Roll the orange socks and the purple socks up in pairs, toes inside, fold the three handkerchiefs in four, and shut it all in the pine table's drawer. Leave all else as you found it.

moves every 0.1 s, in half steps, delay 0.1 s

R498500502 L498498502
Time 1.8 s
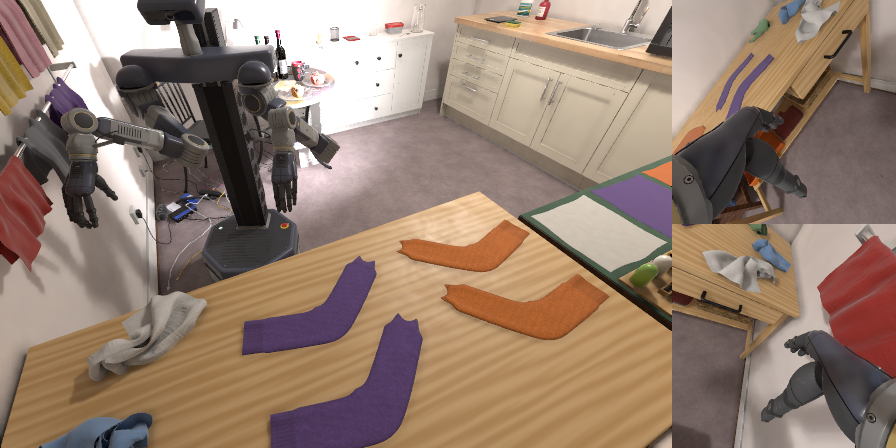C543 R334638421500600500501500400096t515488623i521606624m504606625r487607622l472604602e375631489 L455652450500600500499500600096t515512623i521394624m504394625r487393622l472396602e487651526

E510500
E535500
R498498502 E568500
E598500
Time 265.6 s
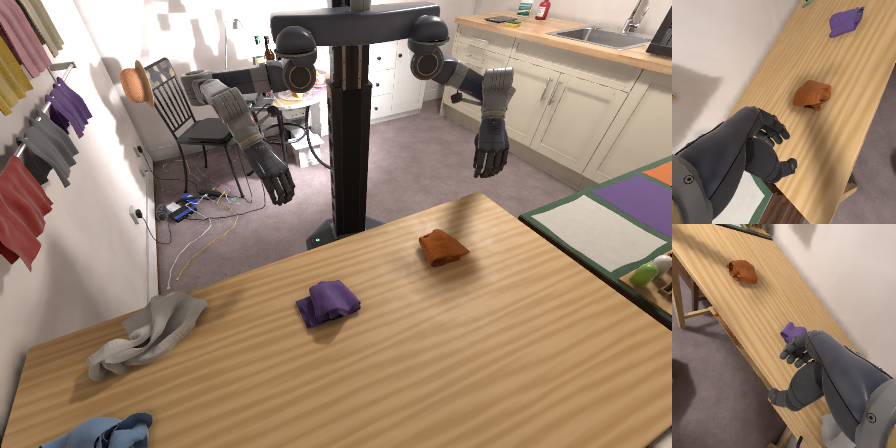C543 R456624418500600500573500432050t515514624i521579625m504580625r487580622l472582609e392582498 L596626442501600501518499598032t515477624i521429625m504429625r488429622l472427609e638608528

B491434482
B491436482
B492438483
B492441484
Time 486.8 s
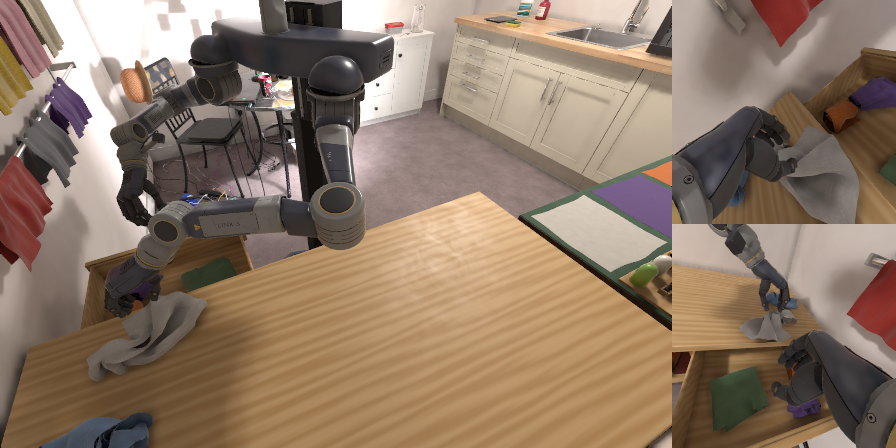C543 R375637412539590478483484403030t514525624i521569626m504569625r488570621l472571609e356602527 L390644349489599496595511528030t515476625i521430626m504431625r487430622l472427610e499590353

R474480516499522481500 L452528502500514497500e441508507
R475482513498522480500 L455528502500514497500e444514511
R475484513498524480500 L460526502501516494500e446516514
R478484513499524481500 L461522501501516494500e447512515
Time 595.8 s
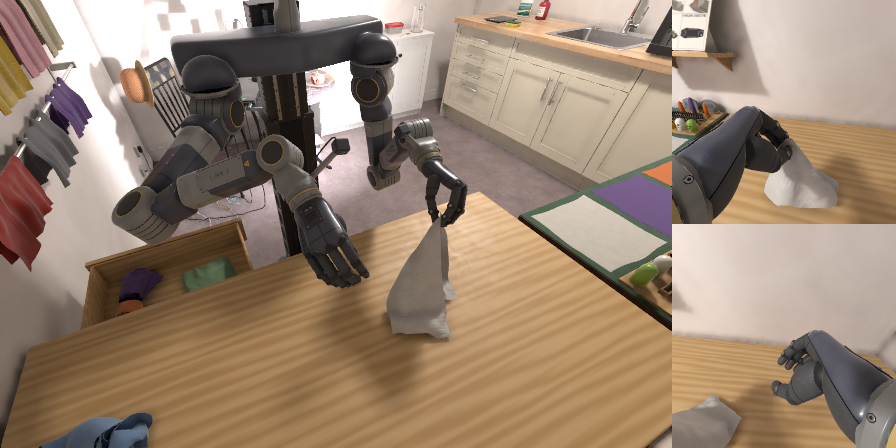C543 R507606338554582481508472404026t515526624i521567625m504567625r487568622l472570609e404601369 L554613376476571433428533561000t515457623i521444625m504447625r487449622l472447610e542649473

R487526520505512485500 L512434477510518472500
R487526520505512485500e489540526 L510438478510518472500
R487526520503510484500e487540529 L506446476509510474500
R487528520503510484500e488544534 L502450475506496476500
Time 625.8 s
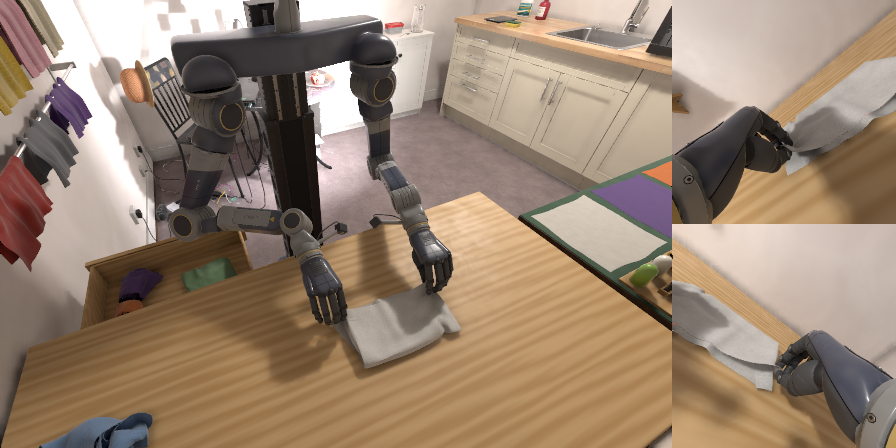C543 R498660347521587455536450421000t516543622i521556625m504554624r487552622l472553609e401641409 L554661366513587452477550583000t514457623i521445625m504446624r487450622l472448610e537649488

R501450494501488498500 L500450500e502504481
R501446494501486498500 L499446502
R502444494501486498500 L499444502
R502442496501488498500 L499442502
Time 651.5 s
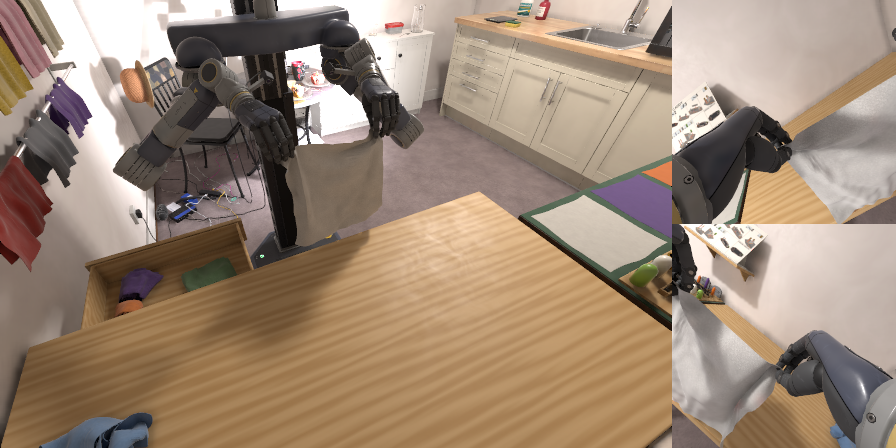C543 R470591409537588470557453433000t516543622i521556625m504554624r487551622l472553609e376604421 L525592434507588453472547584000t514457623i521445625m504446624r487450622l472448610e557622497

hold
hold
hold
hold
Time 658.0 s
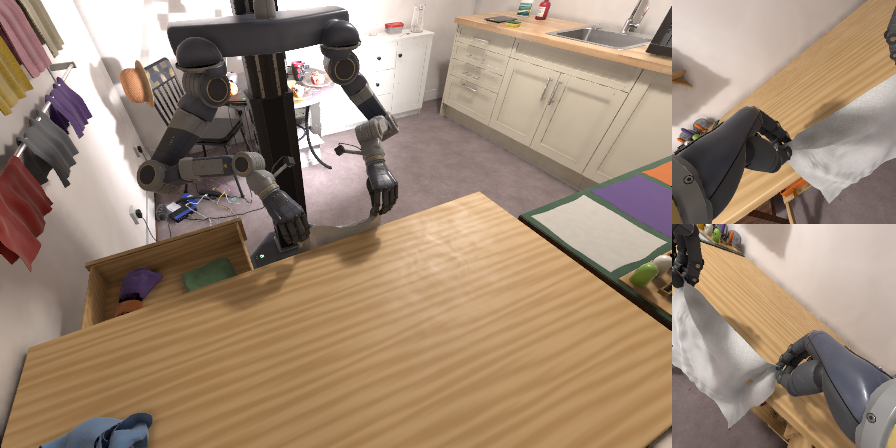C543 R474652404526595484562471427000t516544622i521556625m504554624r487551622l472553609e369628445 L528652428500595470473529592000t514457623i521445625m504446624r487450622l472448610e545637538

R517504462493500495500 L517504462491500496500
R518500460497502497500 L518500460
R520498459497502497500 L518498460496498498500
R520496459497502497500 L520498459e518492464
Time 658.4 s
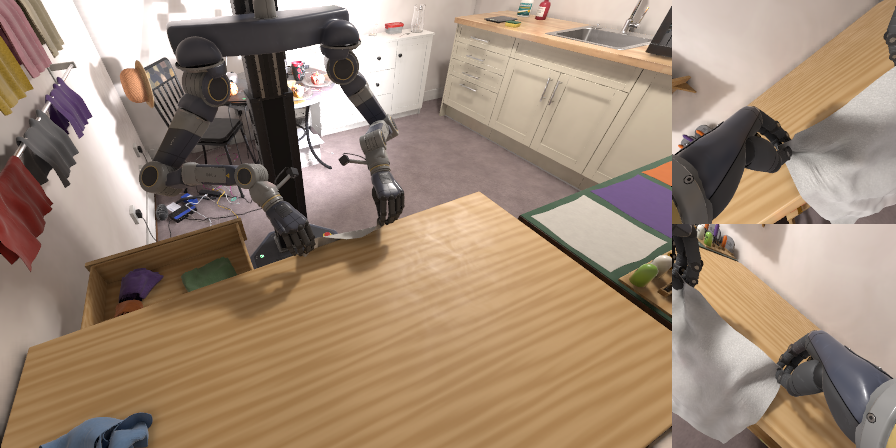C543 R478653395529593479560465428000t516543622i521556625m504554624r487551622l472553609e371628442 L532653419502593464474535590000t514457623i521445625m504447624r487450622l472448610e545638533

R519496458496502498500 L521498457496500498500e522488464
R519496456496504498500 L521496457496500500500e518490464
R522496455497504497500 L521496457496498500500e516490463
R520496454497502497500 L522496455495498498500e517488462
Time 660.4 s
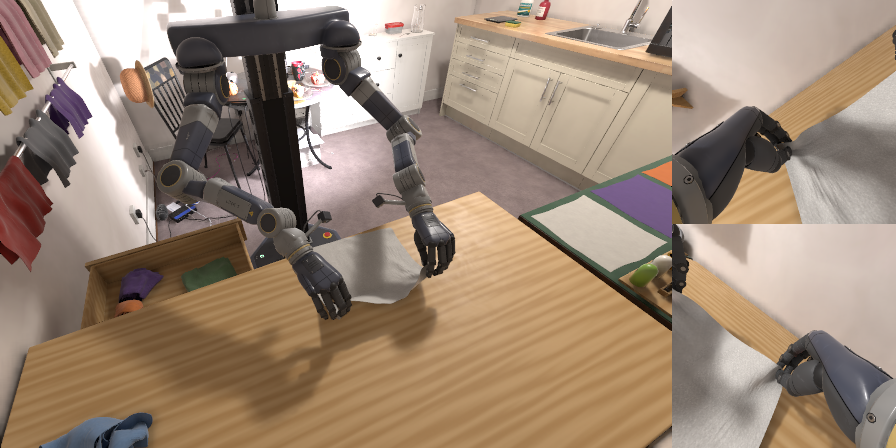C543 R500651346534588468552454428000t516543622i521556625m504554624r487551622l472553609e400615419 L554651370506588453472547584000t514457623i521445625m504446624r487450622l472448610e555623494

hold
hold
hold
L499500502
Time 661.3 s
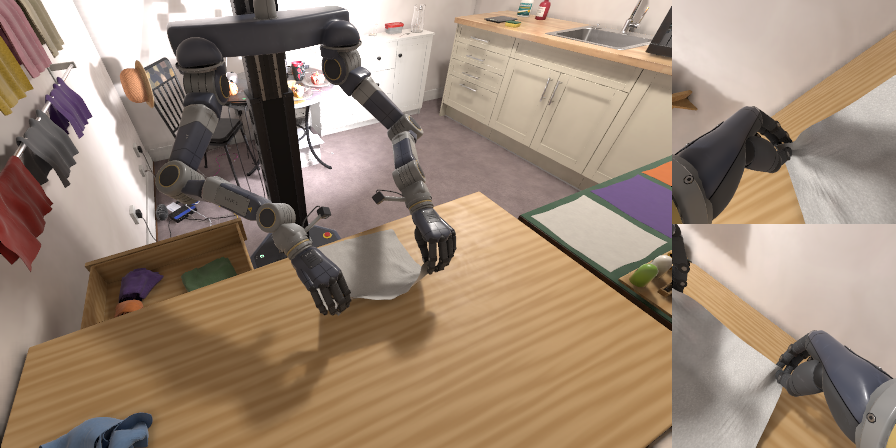C543 R499647348534588467551453428000t516543622i521556625m504554624r487551622l472553609e398615419 L553647371507588453471547583000t514457623i521445625m504446624r487450622l472448610e556622495

R486470537e477498503 L491470526
R485474539 L490474528
R481480544 L487480534
R479486552 L485484539
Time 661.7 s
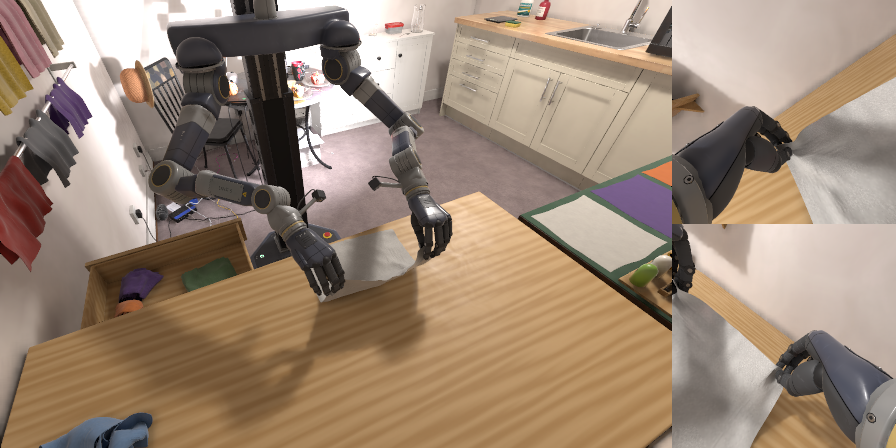C543 R496641356534588467551453428000t516543622i521556625m504554624r487551622l472553609e392616421 L551641377507588453472547583000t514457623i521445625m504446624r487450622l472448610e558622499

R479488558 L483486545
R478488560e472518523 L482488547
R477492558e475516522 L482492547
R478496554e479518523 L483496543e500510530
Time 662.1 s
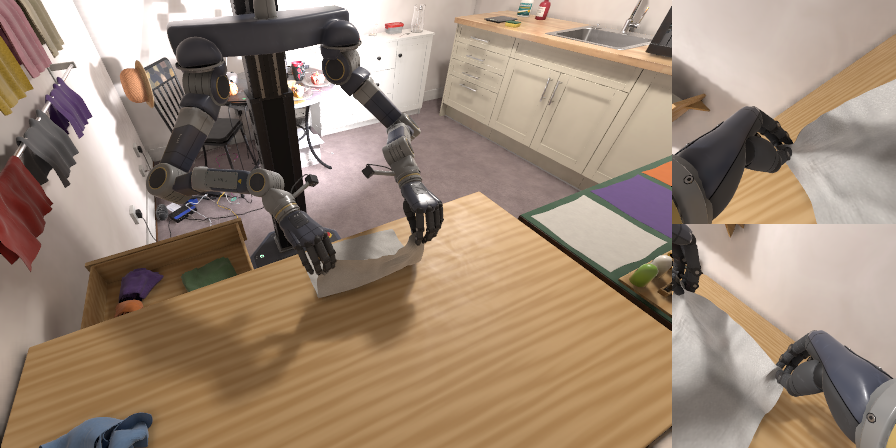C543 R492638369534588467551453428000t516543622i521556625m504554624r487551622l472553609e386620426 L548638387507588452471547583000t514457623i521445625m504446624r487450622l472448610e557626506

R484502547e483520523 L484502541
R486508542e486518522 L487508540
R486514537e487520525 L488516536
R486522537e489524530 L488522536
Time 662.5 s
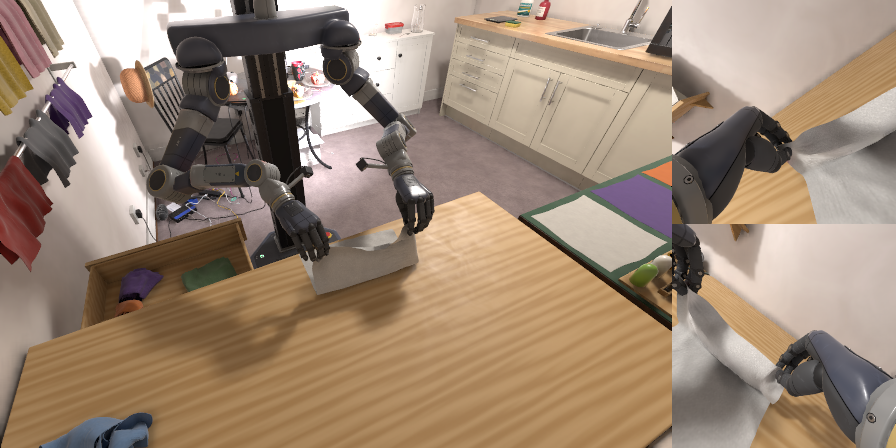C543 R488639379534588467551453428000t516543622i521556625m504554624r487551622l472553609e382625432 L545639396507588452471547583000t514457623i521445625m504446624r487450622l472448610e556630514

R489526535e490524533 L487526536
R490526533e490524533 L487526534
R488528532e490522533 L488526532
R488528532 L488526532
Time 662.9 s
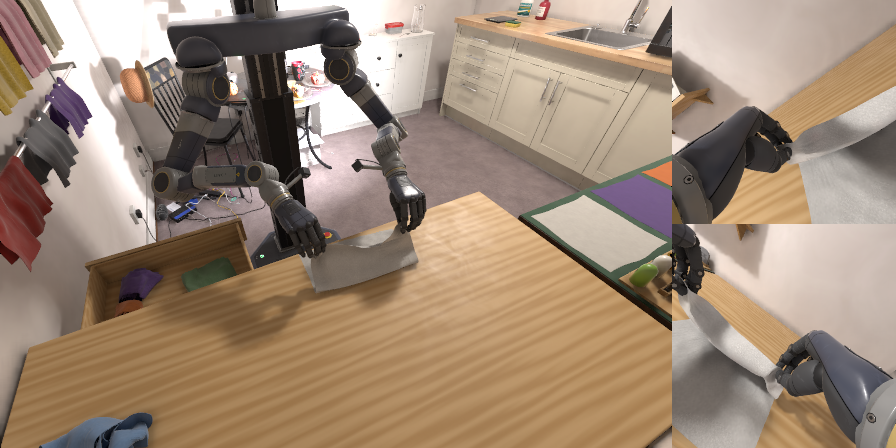C543 R486645386534588467551453428000t516543622i521556625m504554624r487551622l472553609e380630439 L542645403507588452472547583000t514457623i521445625m504446624r487450622l472448610e550635522

R488526532499504502500 L486526531501502498500
R488526532497510503500 L486526531502502496500
R488526532497512503500 L488526532500500496500
R488528532497510503500 L489528530500500496500
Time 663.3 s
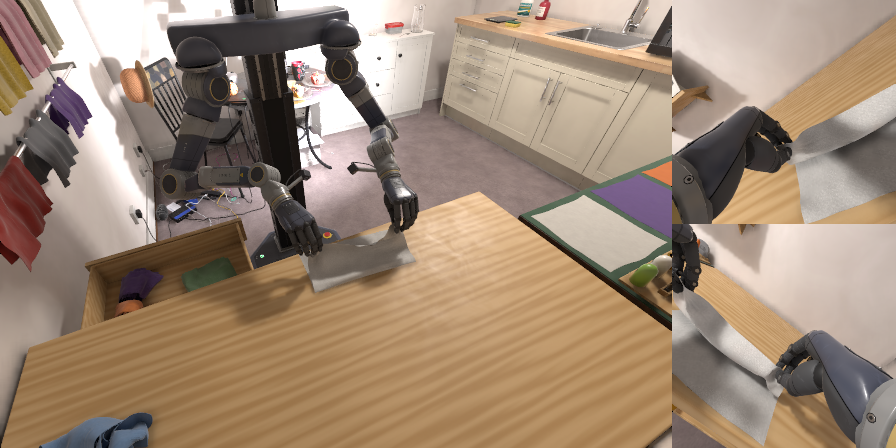C543 R483651392531588464548453426000t516543622i521556625m504554624r487551622l472553609e379637449 L540651410508588453473548584000t514457623i521445625m504446624r487450622l472448610e544639530

R489528530497510503500 L487528529500502496500
R490528528497510503500 L485528528500502496500
R490528528497510503500 L488528527
R491526526497510503500 L489526526500500496500
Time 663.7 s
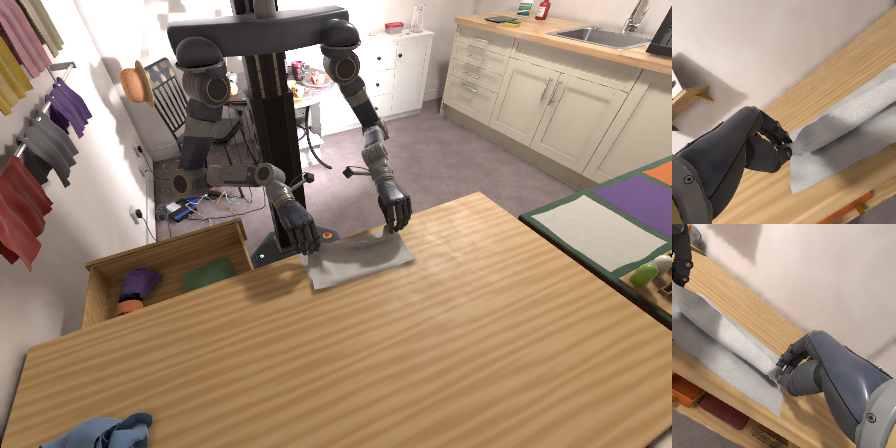C543 R481657399527587459544451424000t516543622i521556625m504554624r487551622l472553609e381642460 L537658416511587452475549584000t514457623i521445625m504446624r487450622l472448610e537642538

R491524525497512503500 L490524524
R493520521497510503500 L491520520500502496500e504492521
R494512513 L494510513e510492511
R498504505500502500500 Le505496502
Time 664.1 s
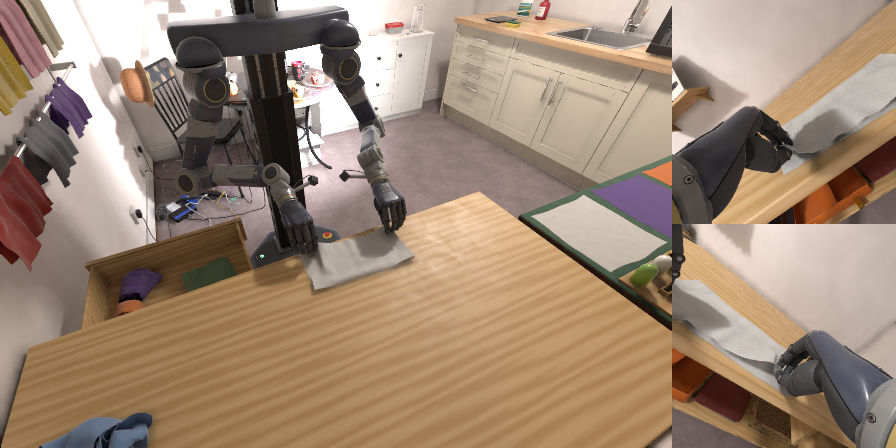C543 R479662403522587455539450422000t516543622i521556625m504554624r487551622l472553609e382644466 L535662420513586452478550584000t514457623i521445625m504446624r487450622l472448610e534642544

L497500501
hold
Lm500501500
R497498501t500502499i499496499m501500500r500502500l500501500 Lt501497499i499504498m500500501r500498500l500498500
Rt499495501i500501500m500503500r500507500l500506500 L501498503t501504501i499499500m500496501r500493500l500494500
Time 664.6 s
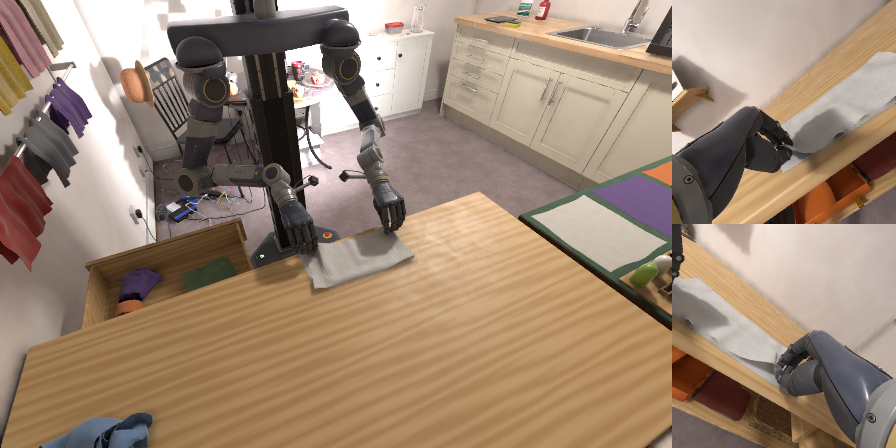C543 R479663403522587455538450422000t516543622i521556625m504554624r487551622l472553609e382644466 L535663420513587452478550584000t514457623i521445625m504446624r487450622l472448610e535641544

Rt499491502i500503501m500505501r500508500l500507500 Lt501508502i500496500m500495501r501492500l500491500
Rt500491502r500507500l500506500 Lt501509502i500496500m500495500r500492500
Rt500494501l500504500 Lt500506501l500495500
Rt500498500i500501500 Lt500502500
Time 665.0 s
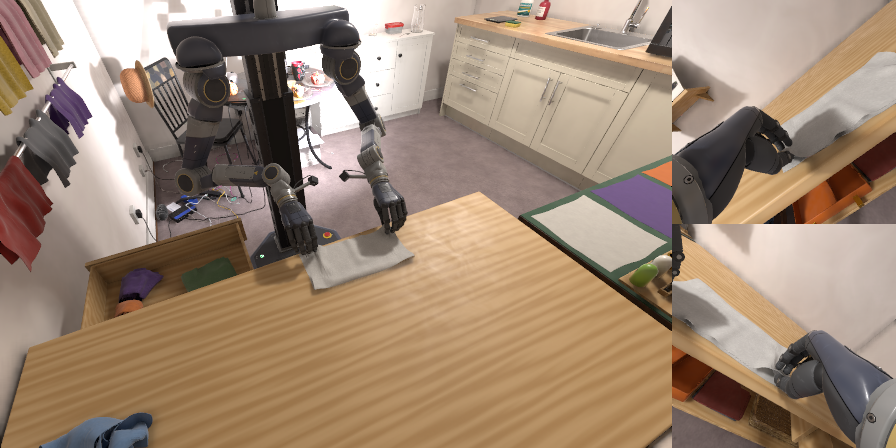C543 R479662403522587455538450422007t515536624i521558626m504559625r487558622l472560609e381644466 L535662421513587452477550584007t515464624i521442625m504442625r488442622l472440610e535641544

hold
R497498501t500498500i500503500m500503500r500503500l501503500 Lt500502500i500497500m500497500r500497500l500497500
R497498503
Rm500502500 L498500504i500498500
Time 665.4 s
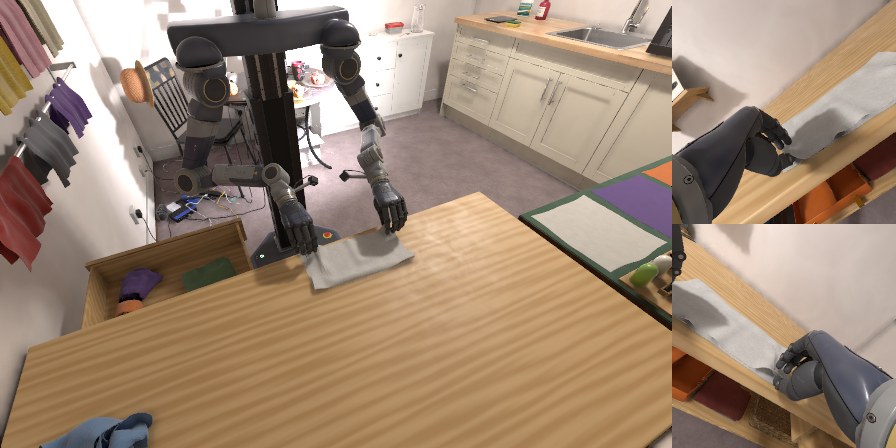C543 R479662403522587455538450422012t515533624i521560626m504561625r487561622l472563609e381644466 L536662421513587452477550584012t515467624i521439625m504439625r487439622l472437610e535641545

hold
Rt500497500i500503500m500503500r500502500l500502500 L501498503t500503500i500498500m500498500r500498500l500497500
hold
R497498503t500497500r500503500l500503500 L498498504t500503500i500497500m500497500r500497500
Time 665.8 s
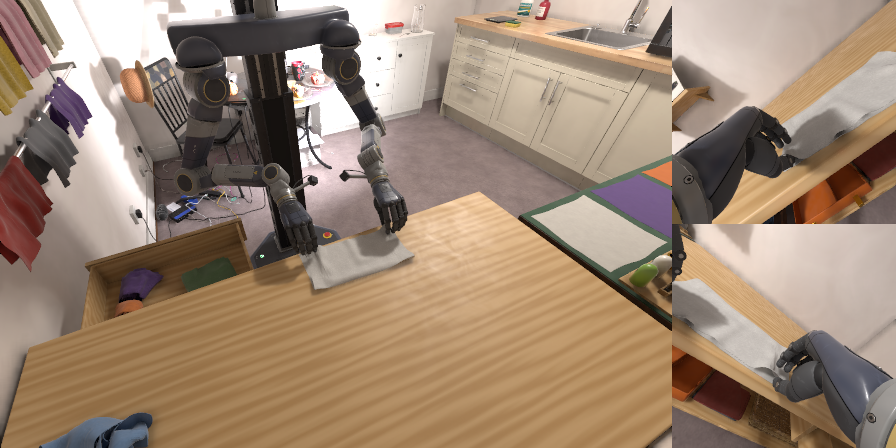C543 R479662403522587455538450422017t515531624i521563626m504563625r487564622l473565609e381644466 L536663421513587452477550584017t515469624i521437625m504437625r487437622l472434610e535641545

R492498508 L497498507e507496505
R488496512t500498500i500501500m500501500 L496498514t500502500i500498500r500498500l501499500e513490510
R486494518m500501500 L496496520e515486515
R481494522i500502500m500502500r500501500l500501500 L494494524t500502500i500499500m500499500r500499500l500498500e515484520
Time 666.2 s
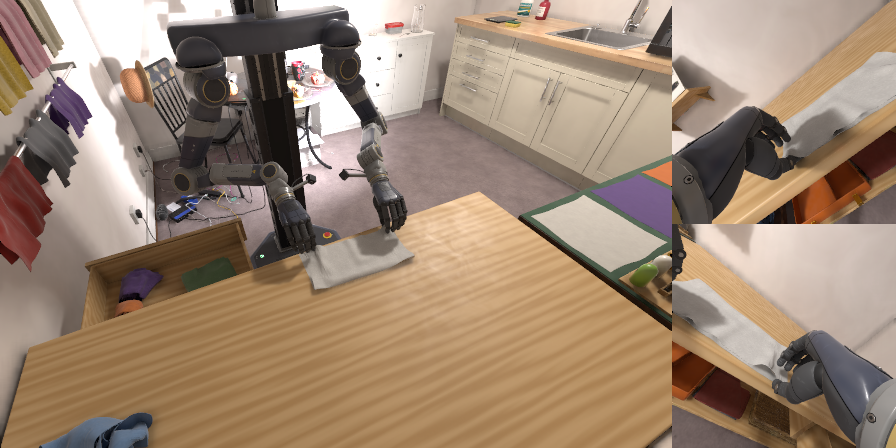C543 R477662405522587455538450422022t515528624i521565626m504565625r487566622l473568609e379643465 L535662423513587452478550584022t515472624i521435625m504435625r487434622l472433610e536640546

R481494524 L492494527i500499500e522480520
R481494522t500498500i500502500r500502500l500502500 L492492527i500498500m500498500r500499500l500498500e524478519
R486492518m500501500 L495492526i500499500e522478519
R491492511500498500500i500501500m500502500r500502500l500502500 L497492523e520480515
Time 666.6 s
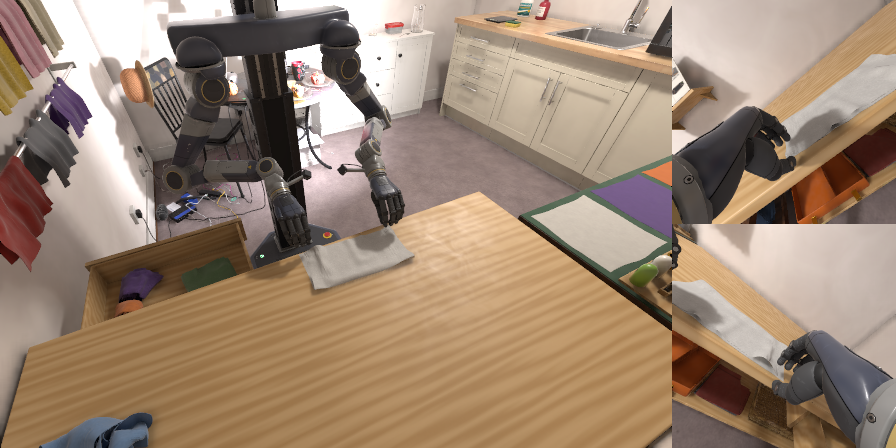C543 R473661410522587455538450422025t515527624i521567626m504567625r487567622l473569609e374640464 L534661428513587452477550584025t515473624i521433625m504433625r487433622l472431610e541636551

R497492507501492503500 L499492517e520482509
R499490502504484506500t500498500i500502500m500502500r500502500l500502500 L499492513502500501500t500501500i500499500r500499500e523482502
R499488497507482505500 L500490509504500502500e525482498
R499488497507482505500t500498500i500502500m500502500l500502500 L500490509e525480498
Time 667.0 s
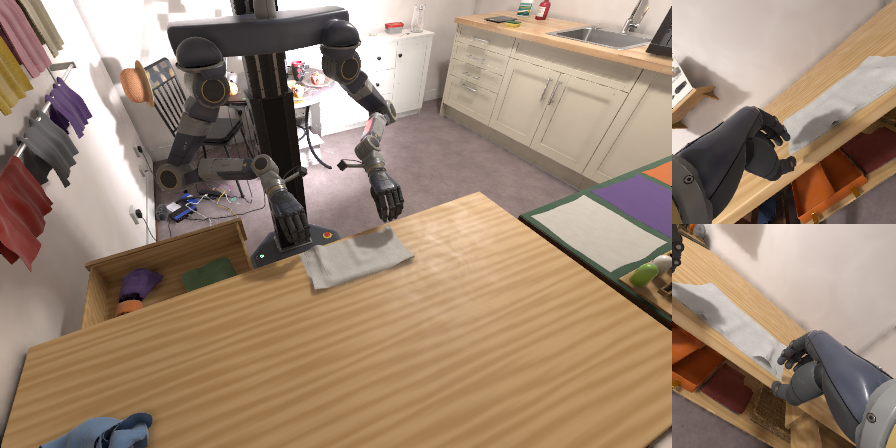C543 R473659411523588459546453425028t514525624i521568626m504569625r487569622l473571609e371638461 L534659432513587452477549584026t515473624i521432625m504433625r487432622l473430610e545631553

R501486498505482504500m500501500 L500488509502500501500e527478499
R503484499505482504500t501498500i500502500m500502500r500502500l500502500 L502486510m500499500l500499500e524480500
R502482496504482506500m500501500 L502486510502502501500e520482500
R502480496504482506500t500498500i500502500m500502500l500502500 L504486511
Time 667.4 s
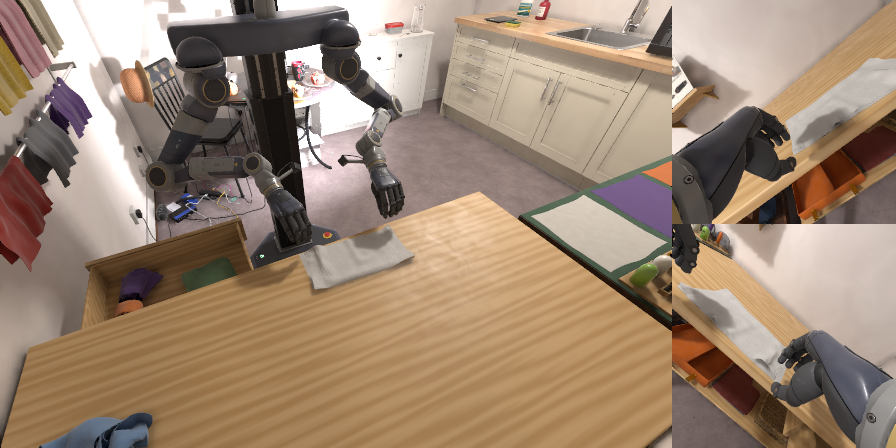C543 R473656410525591466557458430032t515523624i521571626m504571625r487571622l473573609e367633455 L535657433512588454477548585027t514474624i521432625m504432625r487432622l473430610e551627553

R502480496505482504500 L502482510503500499500
R502480495505482504500t500498500i500502500m500502500r500502500l500502500 L504482511t501501500r500499500
R502480495505482504500 L502482510502500501500
R504480495507482505500t500498500i500502500m500502500r501502500l500502500 L504484511504500502500t500501500
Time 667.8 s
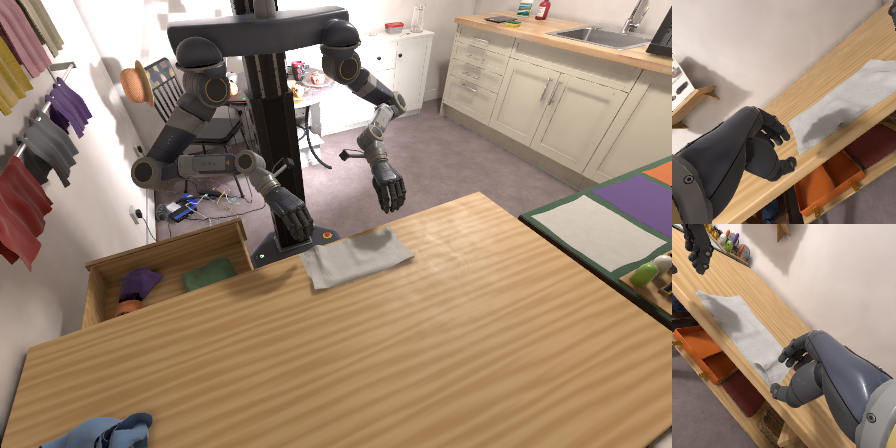C543 R474652409525593473568463437036t515522624i521573626m504573626r487573622l473575609e365626446 L536653435512589455477546586027t515474624i521432625m504432625r487431622l473429610e554624554

R504478495506482507500m500501500 L503484508
R504478495504482506500t500498500m500502500r500502500l500502500 L503482508502502501500i500499500l500499500
R502480496505482504500 L505482509
R502480496505482504500t500498500i500502499r500502500l500502500 L504484511502500501500
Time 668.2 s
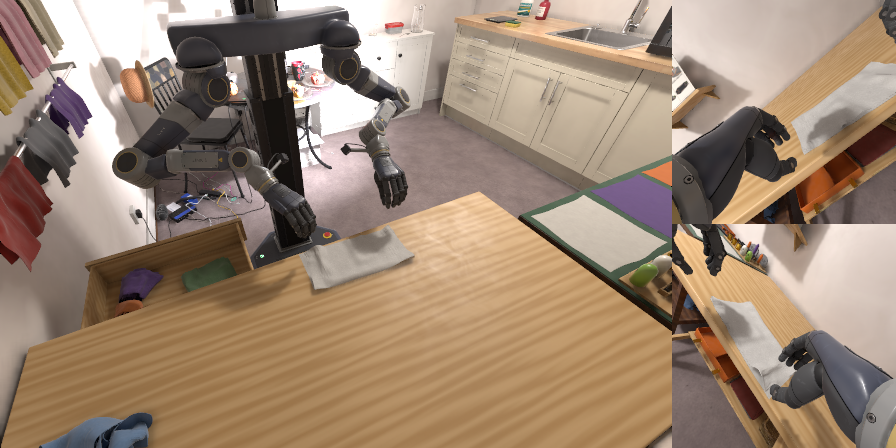C543 R475647408524595480578468446039t515520624i521574626m504575626r488575622l473577609e363614435 L537650437511590457478544587028t515475624i521431625m504432625r487431622l473429610e557620554

R503482497505482504500t500498500e498426460 L502486510
R503484497507482505500t500498500i500502500m500502500r500502500l500502500e499422462 L503486508503500499500t500501500m500499500r500499500
R502484496507482505500e503424469 L504486506
R502484496505484504500e507432475 L502488505502500501500
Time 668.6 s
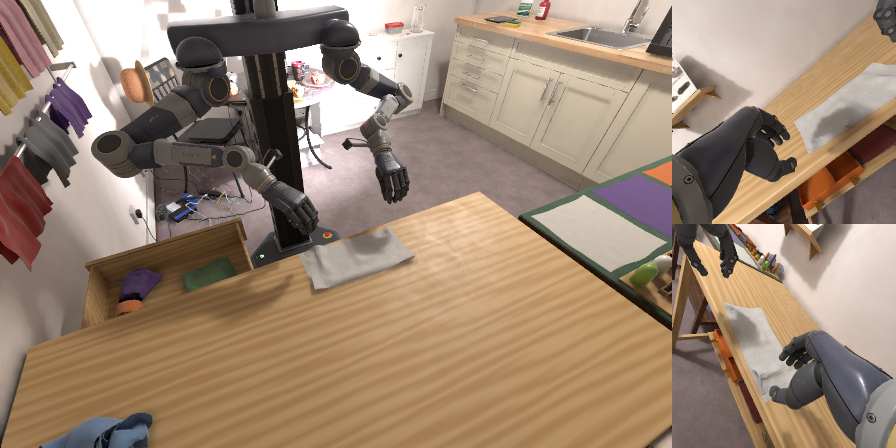C543 R476644407523596487586474456043t515518624i521576625m504576626r488577622l473579609e362598427 L538647439511590458478543587029t515475624i521431625m504431625r487430622l473429610e559616555

Re506458485 L500494504
hold
R499500502500498500500
L499498502
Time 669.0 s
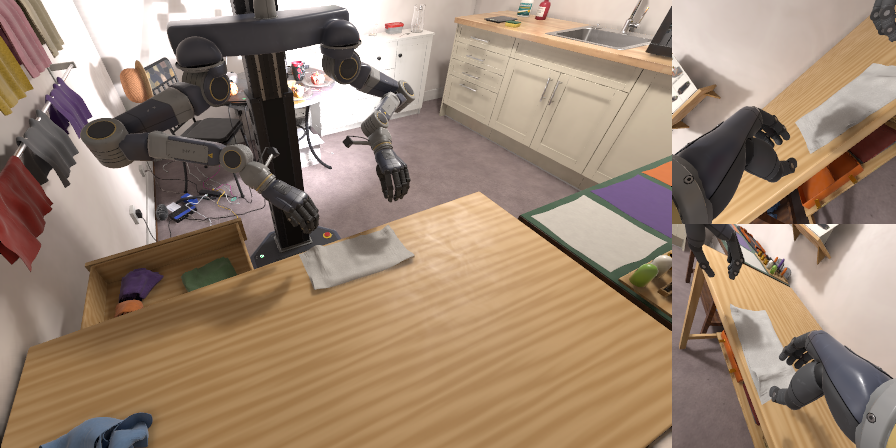C543 R476642407522597490589476461044t515517624i521576626m504577626r487577622l473579609e363588423 L538646439510591459477542588030t515476624i521431625m504431625r487430622l473429610e560615555

R499498502500500500500
R502500501500498500500
R518506493500488504500
R536512483499480506500
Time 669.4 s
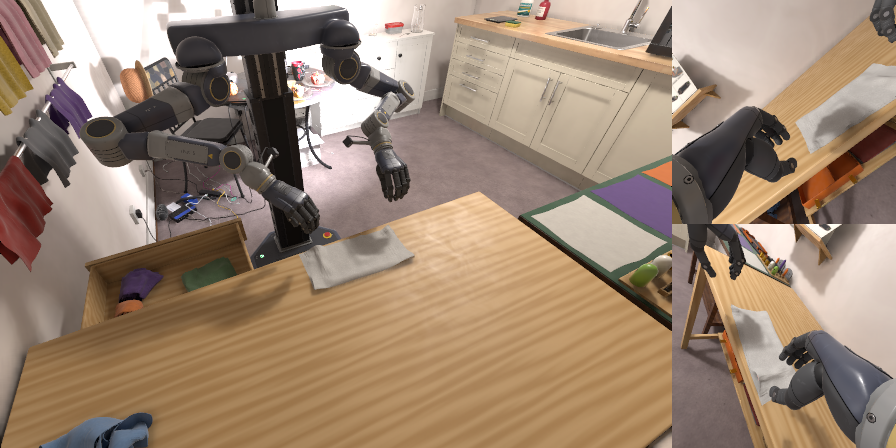C543 R476643407522597491590476463044t515517624i521576626m504577626r487577622l473579609e363587423 L538646439510591459477542588030t515476624i521431625m504431625r487430622l473429610e560614555

R547512477501476507500
R553512473500476509500e577446459 Le502500496
R557512470499476508500
R560514472499476506500m500499500
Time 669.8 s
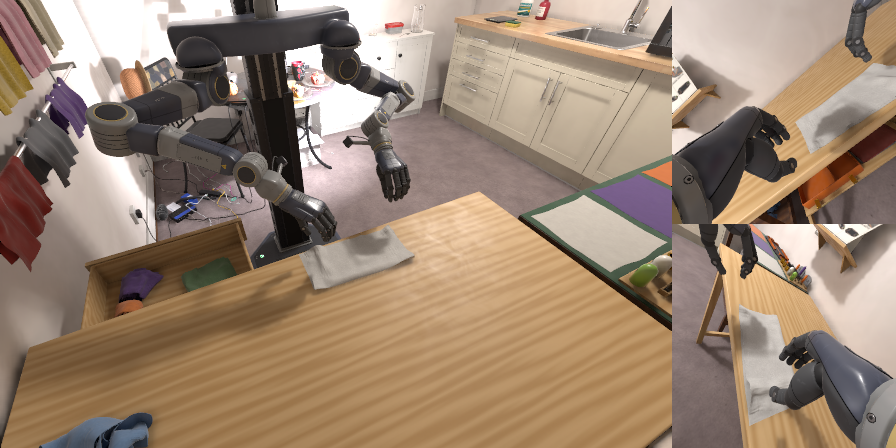C543 R487646401517598495596483480044t515517624i521576626m504577626r487577622l473579609e377575414 L538646439511591459477542588030t515476624i521431625m504431625r487430622l473429610e560615555

R561514470499476506500
R561516470499474506500
R560516472499474506500
R558518473499476508500
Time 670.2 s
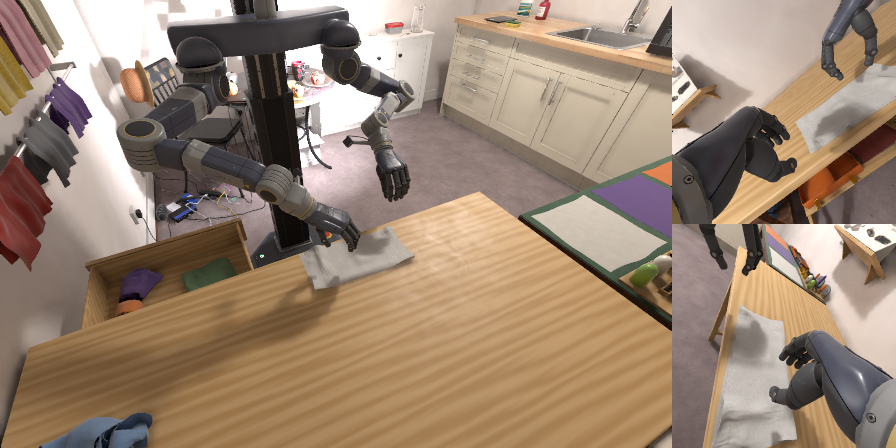C543 R501650394512599498599488498044t515517624i521576626m504576626r487577622l473579609e393583409 L538646439511591459477542588030t515476624i521431625m504431625r487430622l473429610e561614555

R553518473499476508500e585530500
R548518475499474506500e585522505
R540518478499474506500
R531518483499476508500r500499500l500499500
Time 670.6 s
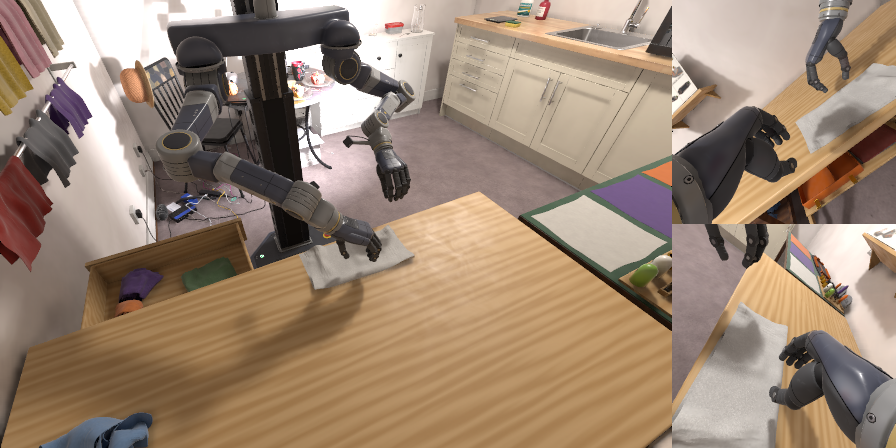C543 R512654388506600500598494518044t515517624i521576626m504576626r487577622l473579609e411590409 L538646439510591459477542588030t515476624i521431625m504431625r487430622l473429610e560614555

R523518488499476508500
R513518495499478506500
R503520497498488504500
R498522499
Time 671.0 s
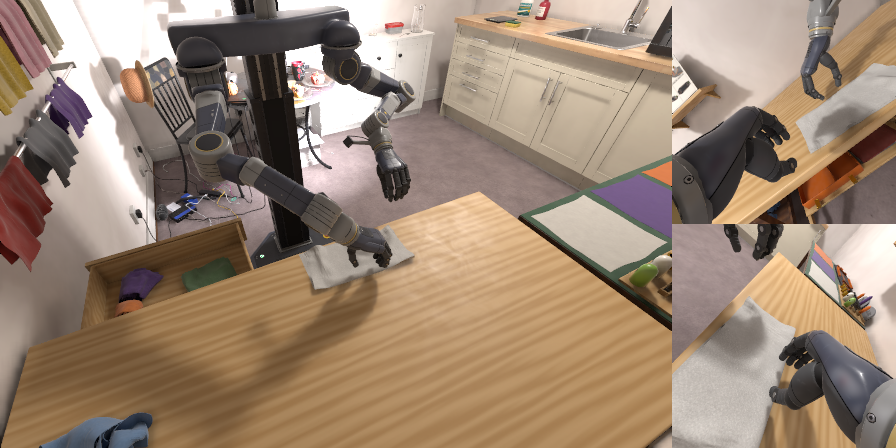C543 R517658386501600501594499534044t515517624i521576626m504576626r487577622l473579609e427593412 L538646439510591459477542588030t515476624i521431625m504431625r487430622l473429610e561614555

R496522500
R497522501
R497522501
R497518501
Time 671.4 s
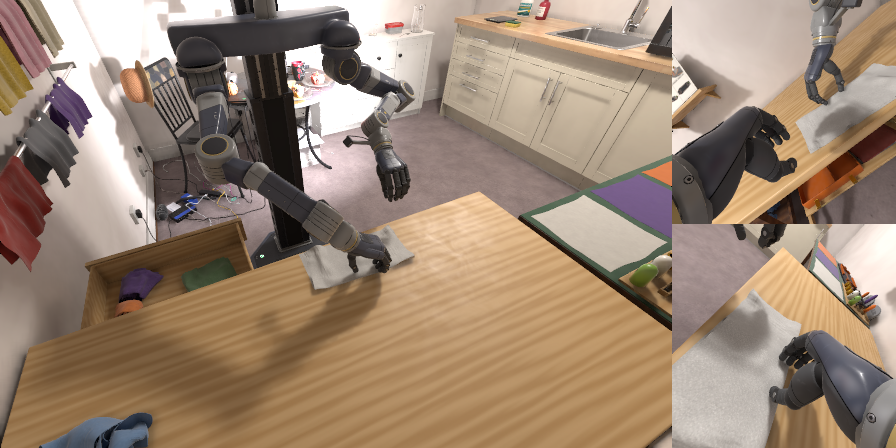C543 R517664386500600500594499534044t515517624i521576626m504576626r487577622l473579609e429596414 L538646439510591459477542588030t515476624i521431625m504431625r487430622l473429610e561614555

hold
R497504501
hold
Ri499500500
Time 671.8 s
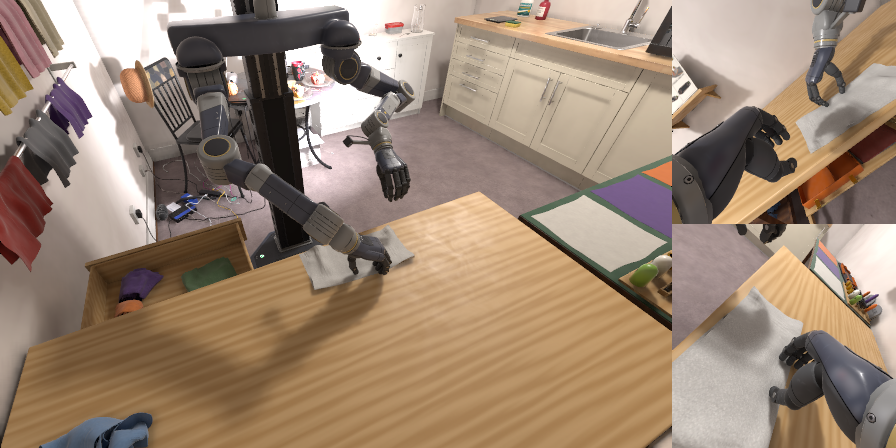C543 R517665386501600500594499534044t515517624i521576626m504576625r487577622l473579609e430597414 L538646439510591459477542588030t515476624i521431625m504431625r487430622l473429610e561614555

Ri499499500r500497500l500497500
R499504502t500505500i500497500m500498500r500494500l500494500
Rt501510499i500495499m500497499l500494500
R501504503501500498500t501513498i500494499m500497499r500496500
Rt501511498i500494499m500496499r500497500l500497500
R500504504t500508499i500495500r500497500l500497500
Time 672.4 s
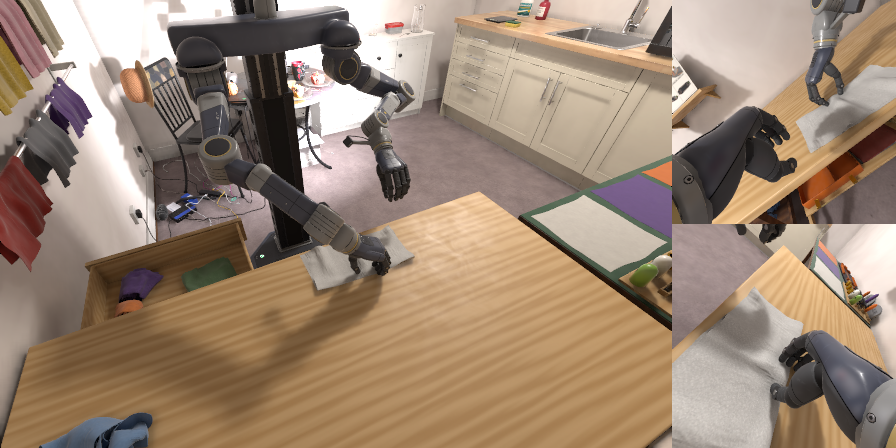C543 R517665386501600500594499534034t515524623i521572625m504573625r487571622l472572609e431597414 L538646439510591459477542588030t515476624i521431625m504431625r487430622l473429610e561614555

R500502504i500496500m500497500r500497500l500497500
R501502503t500504500i500496500m500497500r500497500l500497500
R501502503t500503499i500496499m500496500r500496500l500497500
R500502504t500504499i500496499m500496500r500496500l500496500
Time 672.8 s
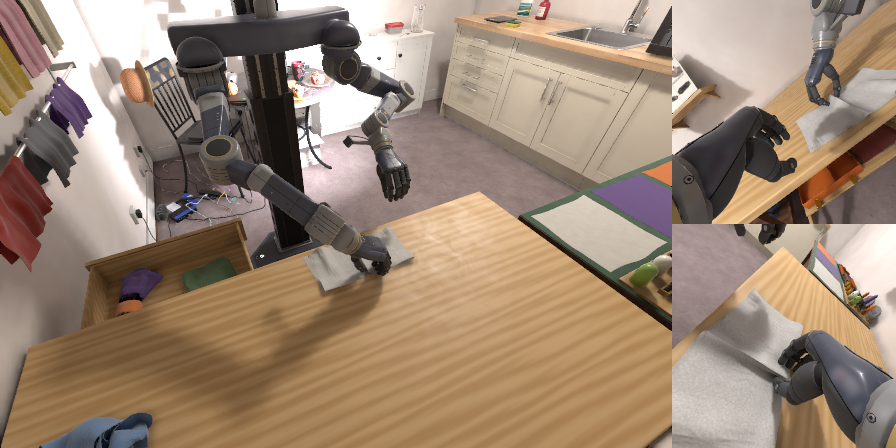C543 R518665386502600500594498534021t516532622i521567625m504569624r487567622l472569609e431597415 L538646439510591459477542588030t515476624i521431625m504431625r487430622l473429610e561614555

R501502503501500498500
Ri500497500m500498500
R498502504t500502500r500498500l500498500
R500502504t500502500i500498500m500499500
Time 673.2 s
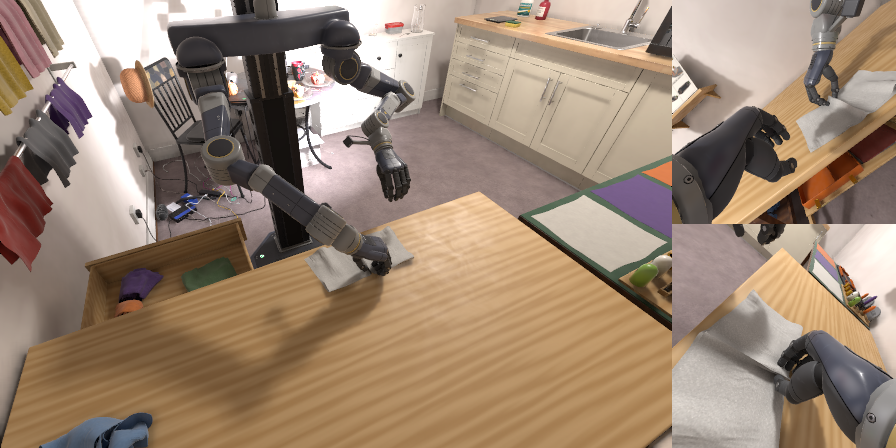C543 R519665387502600501594497534014t516535622i521563624m504565624r488563622l472565609e432597415 L538646439510591459477542588030t515476624i521431625m504431625r487430622l473429610e561614555

R501502503t500503500i500498500m500498500r500498500l500498500
R501502503i500498500l500498500
R501502503501500498500t500503500i500498500m500498500r500498500
R501502503t500503500i500498500m500498500l500498500
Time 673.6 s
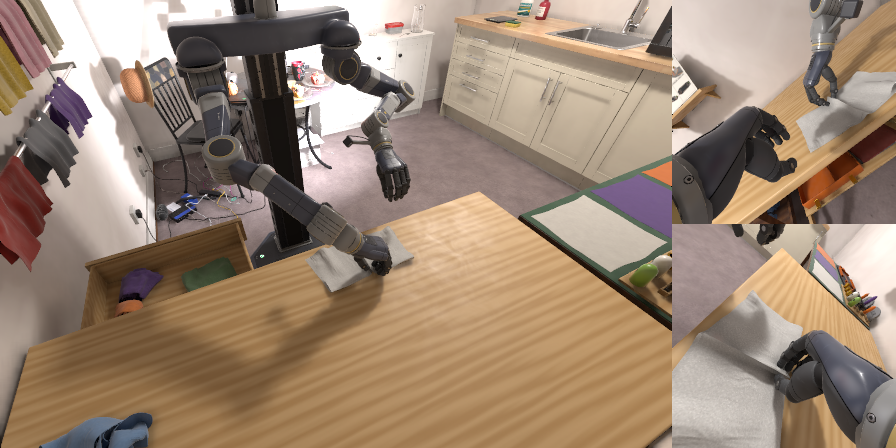C543 R520665387502600501594498534010t516537622i521561624m504563624r488561622l472563609e432597415 L538646439510591459477542588030t515476624i521431625m504431625r487430622l473429610e561614555

R500502504i500498500m500498500r500498500
R502502505t500503500i500498500m500498500r500498500l500498500
Ri500497499m500498500r500498500l500498500
Rt500503499m500498500r500498500
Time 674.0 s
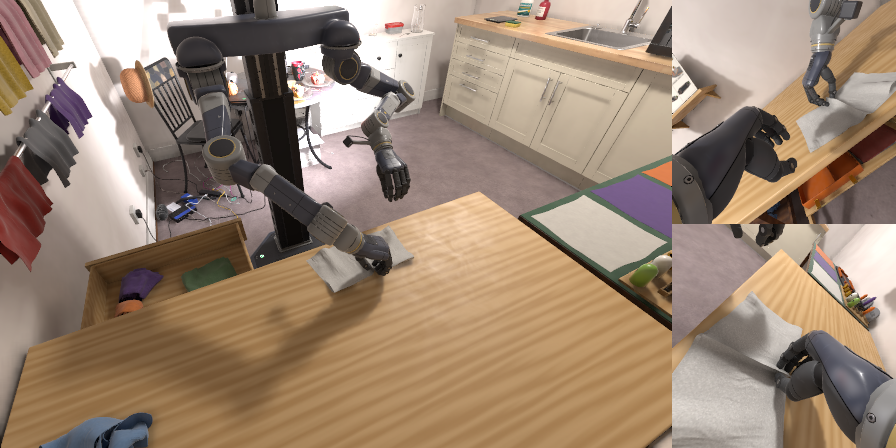C543 R521665387503600501594497534006t516539622i521559624m504561624r488559622l472561609e433598415 L538646439510591459477542588030t515476624i521431625m504431625r487430622l473429610e561614555

R499504502t500503499i500497499m500498500r500498500l500498500
Ri500497500
hold
hold
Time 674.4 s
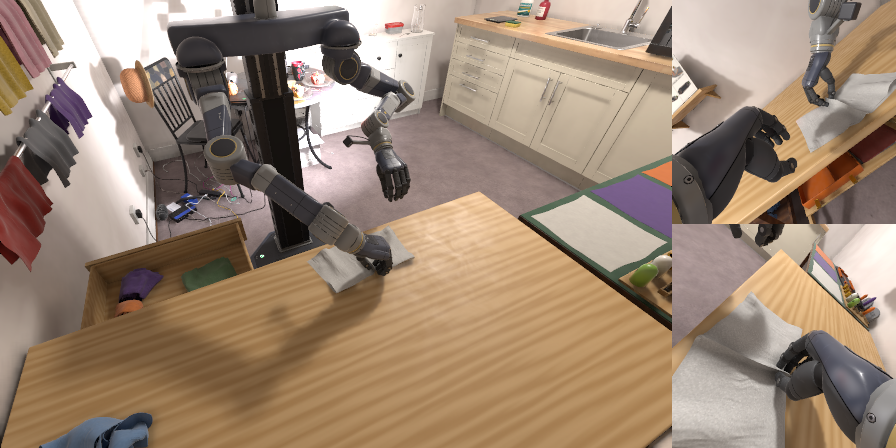C543 R521665387503600501594497534004t516539622i521558624m504560624r488556622l472558609e433598416 L538646439510591459477542588030t515476624i521431625m504431625r487430622l473429610e561614555

R499504502t500504499i500497499m500498500r500499500l501499500
hold
R501504503501500498500
R501504503r500499500l500499500
R501504503
